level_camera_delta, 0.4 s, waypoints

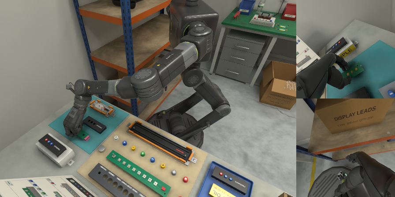R 114 994 1188, -29 66 -69, -50 51 70, 96, tips 15 -12 123, 21 106 124, 4 106 125, -13 107 122, -28 104 102. L -342 673 507, 1 100 0, 55 0 83, 23, tips 15 -26 124, 24 -63 125, 6 -65 125, -10 -40 65, -21 -39 58. Base. Camera 1502, -1 68 73, 100 1 0

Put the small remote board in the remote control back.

R500500501t500500500 L502490502500501500482t501494498i499503499m500501500r500500496l500500496 B500500500
